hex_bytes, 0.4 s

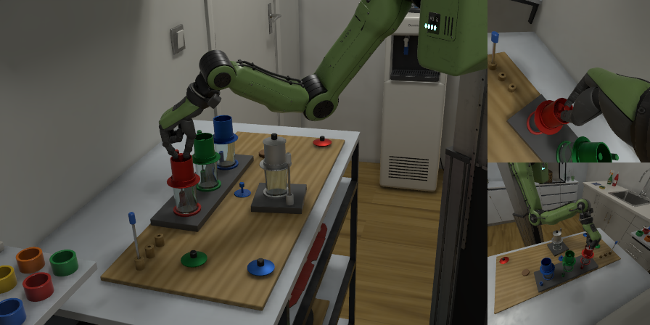R -182 527 1199, 1 99 11, -100 1 5, 1, tips 15 35 124, 16 58 125, 7 44 67, -10 41 59. Base. Camera 709, -3 42 91, 100 6 0

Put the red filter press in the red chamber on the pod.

8017FD81B800800800F5E7F879181A7F887281B800800800800800800800800800
